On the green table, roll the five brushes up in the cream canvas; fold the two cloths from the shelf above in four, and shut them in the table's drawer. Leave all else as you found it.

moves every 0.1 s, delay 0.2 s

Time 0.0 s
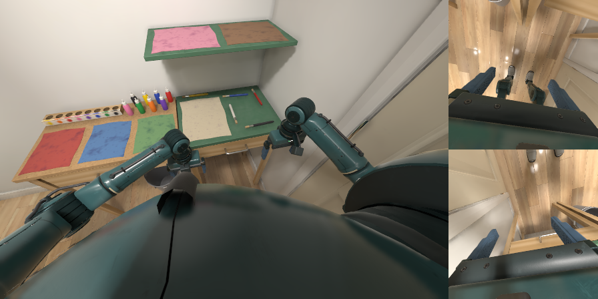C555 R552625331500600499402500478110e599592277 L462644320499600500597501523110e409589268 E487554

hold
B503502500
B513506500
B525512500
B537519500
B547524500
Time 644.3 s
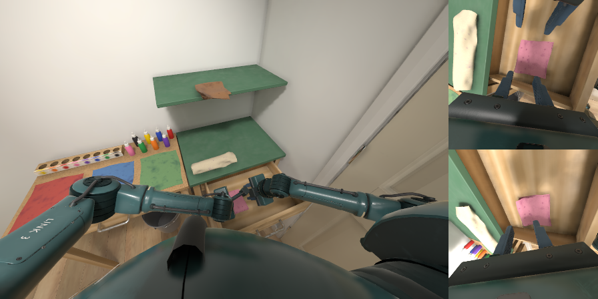C546 R524651334464585538530549418041e607584278 L501652326509583554530550419041e427579289 E490545

R490460526512502501503 L489460527511502501503e488478507
R491459525511502502500 L490459525511502502500e489479506
R491458524511502502503 L491459523511502502503e490479505
R491457523511502502500 L491458523511502502500e491478505
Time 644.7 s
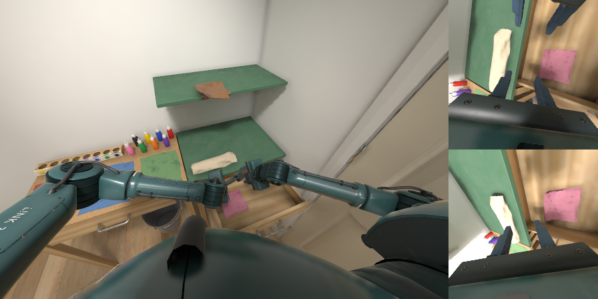C546 R520635346464577553527563427047e606583281 L496635337510574567526563427047e421570292 E490545

R492457522511502503500 L492457523512501502500
R492457522512502503500 L492457522512501503500
R492457522512502502505 L492457522511502503505
R492456522511502502500 L492457522511502502500e491477502
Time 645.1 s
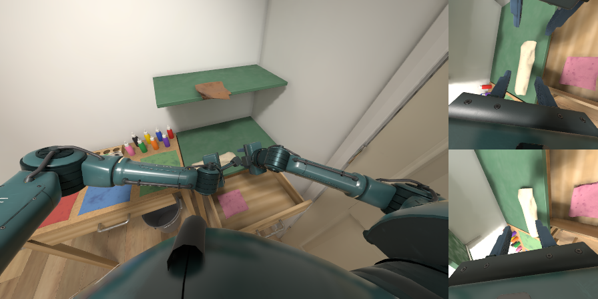C546 R516614357463564567522576439050e603581286 L492615348509560579522576439050e416559294 E490545

R492457521511502503500 L491457522511502502500e491478501
R492457522512502503500 L492457522512502503500e493478501
R491457523513502503503 L492457523513502503503
R491458525514502504500 L491458525514502504500
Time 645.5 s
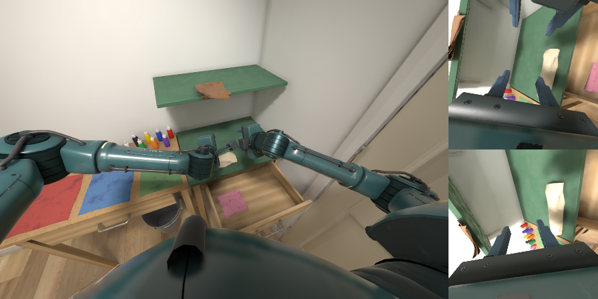C546 R513598365463553577518585450055e601580290 L489599356510549587518585450055e413551295 E490545

R490460525514501505500 L490460526514502504500
R491462525514501504500 L491462525515501504500e495485499
R492465524514502504500 L491465524514501504500
R494474521512501504500 L492473521511501504500
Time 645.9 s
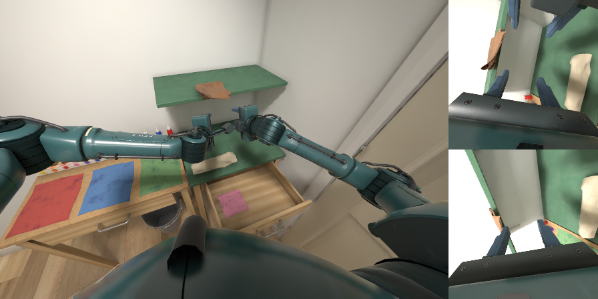C546 R508579377463532587511595470058e594580296 L485579368510529595511595470058e410543295 E490545

R495483518508501503500 L493482518508501503500
R497490515505501502500 L495490515506500502500
R498494513504500501500 L496495512504500501500
R499497509 L497498508
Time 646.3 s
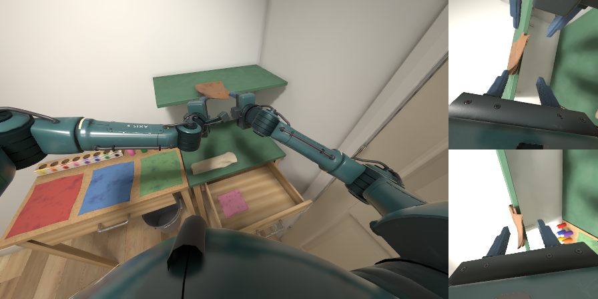C546 R506571384463519591507598482058e590581298 L482571375511517598506598482058e410540294 E490545

R499498506502500501500 L498499505501500500500
L499499503
hold
R500500500
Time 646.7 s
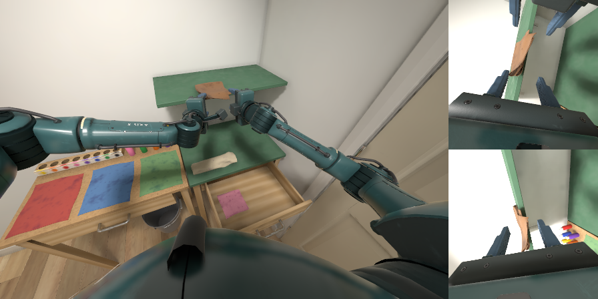C546 R506570388463516591505599485058e588581299 L481570379510514598506599485058e410541294 E490545

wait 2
R499500502 L500500502
R497500505 L499499505
R495501508 L499499509
R494501511 L498499511
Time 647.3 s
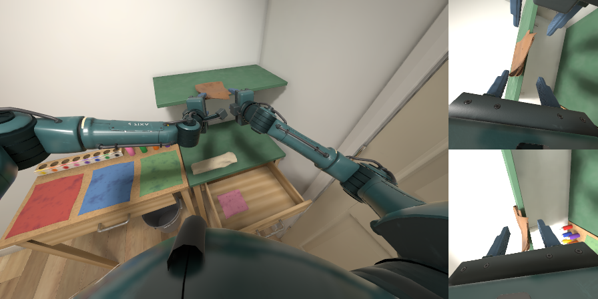C546 R505570389463515591505599485058e587581300 L481570380510514598506599485058e410541295 E490545

R494501512 L498499512
R493501512 L498498512e504496502
R493501511e492495507 L499498512
R494501511e492494507 L499498512
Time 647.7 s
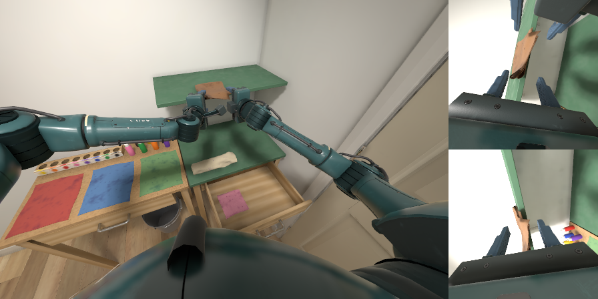C546 R502570394463516591505599485058e583581302 L480569385510514598506599485058e412540295 E490545

R494500512e491496506 L499499512
R494502511 L498500512501501500500
R495500509 L498499510
R496500507 L499499507500500500500
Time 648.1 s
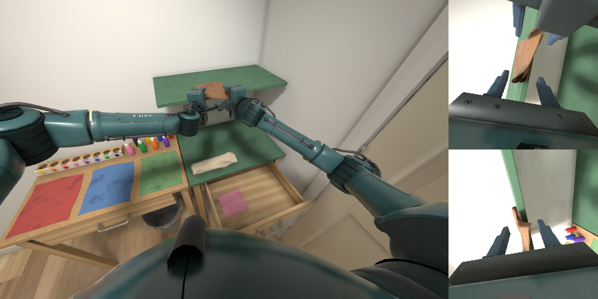C546 R500570398463516591505599485058e580579304 L480568389510514598506599485058e413539296 E490545

hold
hold
hold
R500500500500500500496 L500500500500500500497
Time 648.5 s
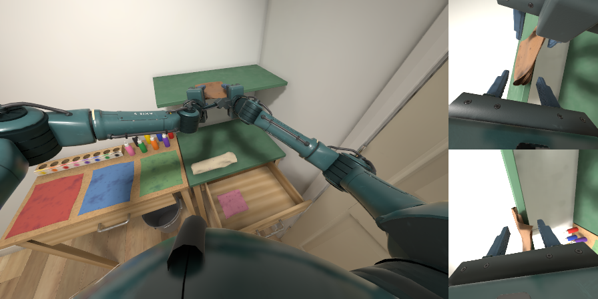C546 R499570400463516591505599485058e578579306 L479568392511514598505599486058e414540296 E490545

hold
R500500500500500500492 L500501500500500500495
L500501500
hold
R500499500500500500494 L500500500500500500493
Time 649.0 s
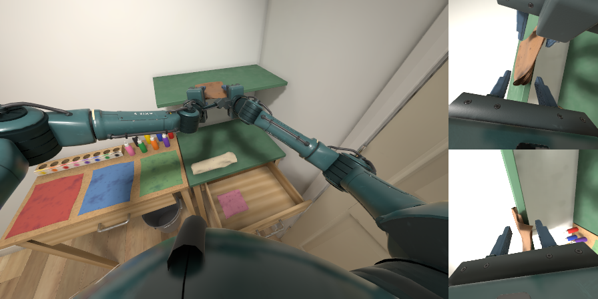C546 R499571400463516591505599485047e578579306 L479568392511514598505599486050e414540296 E490545

L500500500
hold
R500500500500500500494 L500500500500500500493
R500499500
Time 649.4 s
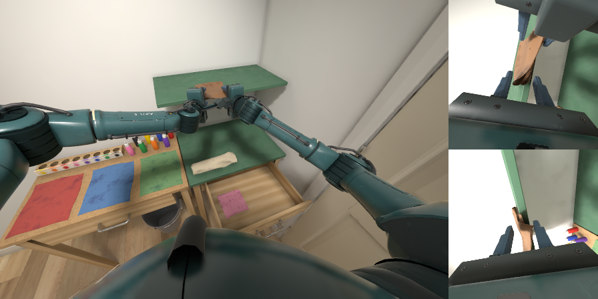C546 R499570400463516591505599485041e578579306 L479568392511514598505599486043e414540296 E490545

R500499500500500500493 L500500500500500500494
hold
R500499500500500499494 L500501500500500500491
hold
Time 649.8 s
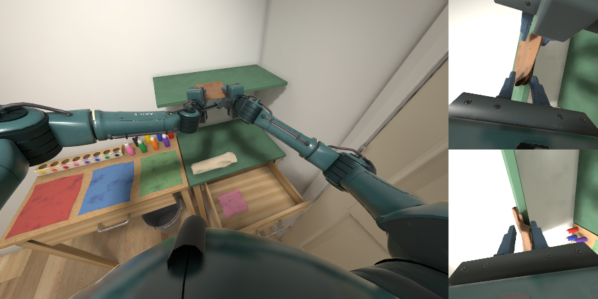C546 R499570400463516591505599485028e578578306 L479568392511514598505599486030e414540296 E490545

R500499500500500500500
hold
R500500500500500500494 L500500500500500501494
R500500500
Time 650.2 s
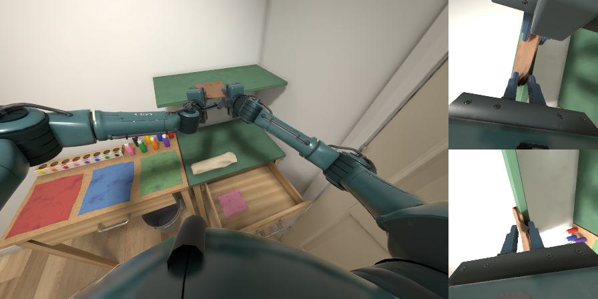C546 R499570400463516591506599485022e578578306 L479569392511514598505599486021e414540296 E490545

hold
R500499500
R500499500500500500493 L500500500500500500495
hold
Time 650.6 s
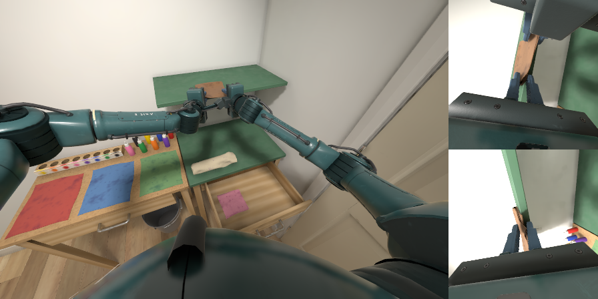C546 R499570400463516591506599485016e578578306 L479569392511514598505599486015e414540296 E490545

L500501501
hold
hold
hold
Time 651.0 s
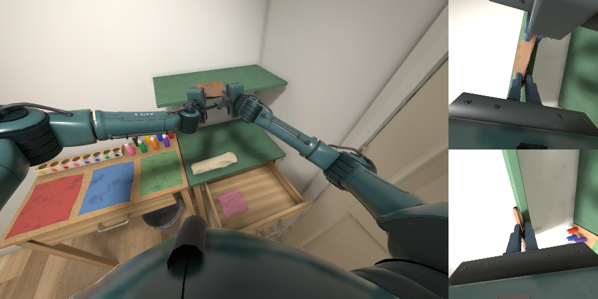C546 R499569400463516591506599485009e578578306 L479569392510514598505599486010e414540296 E490545

R500500500500500500495 L500500499500500500495
R500499500 L500500500500500500495
hold
hold
hold
